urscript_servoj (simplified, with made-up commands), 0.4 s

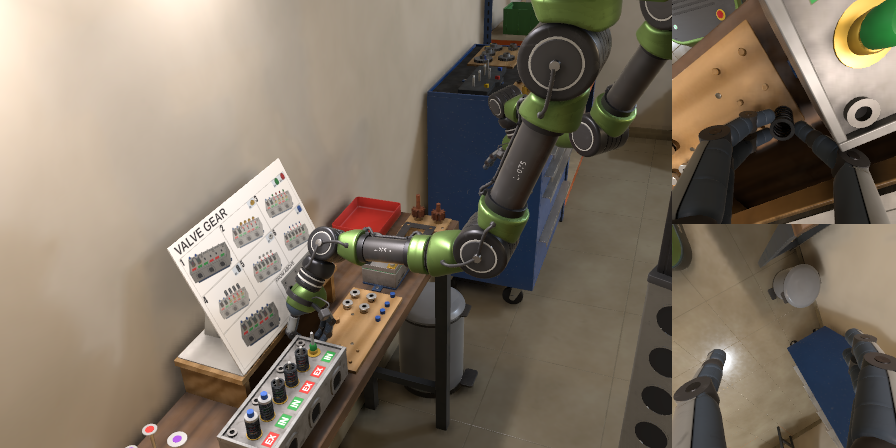R joints 20 21 71 -13 -113 -19, 559 -414 959, 27 -10 -96, 96 -1 27, 126, tips 0 -75 146, 12 74 147, -12 74 147. L joints 17 11 72 -35 -64 -114, 525 416 892, -1 -2 -100, 28 96 -2, 21, tips 0 19 146, 12 -18 147, -12 -19 147. Torso joints 813. Base. Camera -413 1164 1867, 64 -58 -50, -70 -71 -8
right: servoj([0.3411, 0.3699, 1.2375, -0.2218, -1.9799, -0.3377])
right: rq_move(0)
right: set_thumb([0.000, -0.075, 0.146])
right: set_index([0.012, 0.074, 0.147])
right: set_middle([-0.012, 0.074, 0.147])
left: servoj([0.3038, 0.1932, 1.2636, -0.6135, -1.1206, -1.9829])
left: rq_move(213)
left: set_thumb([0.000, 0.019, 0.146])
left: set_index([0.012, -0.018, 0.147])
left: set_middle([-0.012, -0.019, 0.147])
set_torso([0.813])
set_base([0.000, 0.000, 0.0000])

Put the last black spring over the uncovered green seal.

left: servoj([0.3036, 0.1926, 1.2661, -0.6129, -1.1225, -1.9839])
left: rq_move(249)
left: set_thumb([0.000, 0.008, 0.141])
left: set_index([0.012, -0.011, 0.144])
left: set_middle([-0.012, -0.011, 0.144])
